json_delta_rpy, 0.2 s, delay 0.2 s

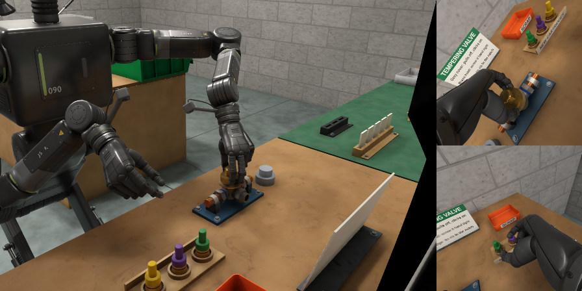R 500 -48 161, 54 54 -64, 71 -71 0, 19, tips 15 23 124, 15 70 125, 6 44 75, -10 40 66, -22 39 59. L 489 202 88, -1 0 -100, -89 45 0, 45, tips 15 -17 124, 25 -76 125, 6 -77 125, -10 -43 56, -22 -42 50. Base. Camera 1042 -486 563, -60 69 -40, 75 66 2

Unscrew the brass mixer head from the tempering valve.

{"right": {"grip": 0.20}, "left": {"position": {"x": 0.4, "y": 0.0, "z": 0.2}, "rotation": {"roll": -0.2, "pitch": -0.2, "yaw": 22.8}, "grip": 0.32}}
